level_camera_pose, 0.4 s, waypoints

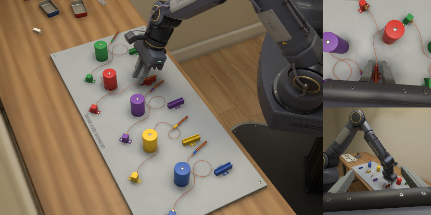R 167 669 1244, -27 7 -96, -95 -19 25, 110. L -57 959 970, -36 92 -16, -40 0 92, 20. Camera 993, 1 75 66, 100 -1 0
R542667561473507404405481525110 L486740492464592484460500592020

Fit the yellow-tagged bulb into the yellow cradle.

L492729494452585478459500591020
